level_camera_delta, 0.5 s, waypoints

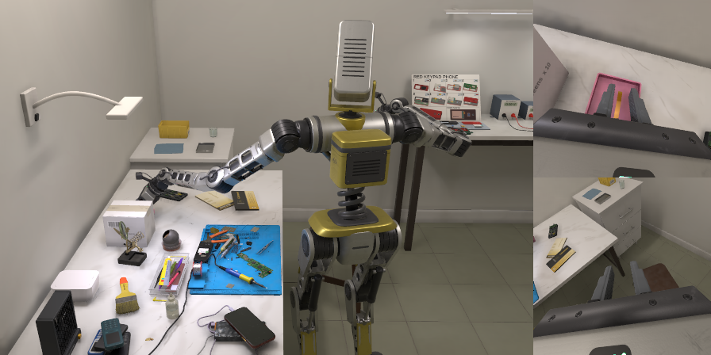R 411 695 2164, -67 57 47, 58 0 82, 30. L -542 949 1865, -74 67 2, 2 -1 100, 26. Base. Camera 991, 0 40 92, 100 0 0

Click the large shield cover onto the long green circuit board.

R500500500 L572380501500501500500 B500500500
